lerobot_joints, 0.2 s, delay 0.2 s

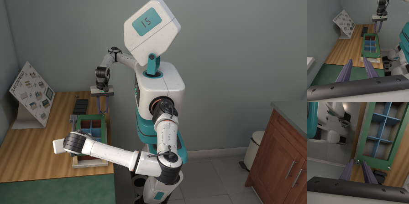R joints 87 56 -86 135 -90 92 -18, 320 -198 121, 0 0 -100, 99 10 0, 35. L joints 110 83 -98 100 -43 73 -60, 444 284 286, 20 -74 -64, -97 -26 0, 44. Torso joints 374. Base. Camera 291 1126 1004, -17 -84 -52, -98 16 7
{"right_j1.pos": 87.1, "right_j2.pos": 56.2, "right_j3.pos": -86.5, "right_j4.pos": 134.6, "right_j5.pos": -90.5, "right_j6.pos": 91.9, "right_j7.pos": -17.5, "right_grip.pos": 27, "left_j1.pos": 109.8, "left_j2.pos": 82.6, "left_j3.pos": -98.5, "left_j4.pos": 100.2, "left_j5.pos": -43.2, "left_j6.pos": 73.2, "left_j7.pos": -59.9, "left_grip.pos": 34, "t1.pos": 373.8, "forward.pos": 0.0, "left.pos": 0.0, "turn_left.pos": 0.0}

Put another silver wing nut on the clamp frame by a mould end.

{"right_j1.pos": 85.9, "right_j2.pos": 56.3, "right_j3.pos": -87.3, "right_j4.pos": 134.5, "right_j5.pos": -92.2, "right_j6.pos": 91.0, "right_j7.pos": -17.6, "right_grip.pos": 0, "left_j1.pos": 109.9, "left_j2.pos": 82.6, "left_j3.pos": -98.4, "left_j4.pos": 100.2, "left_j5.pos": -43.2, "left_j6.pos": 73.3, "left_j7.pos": -59.8, "left_grip.pos": 34, "t1.pos": 373.6, "forward.pos": -0.1, "left.pos": 0.0, "turn_left.pos": 0.0}
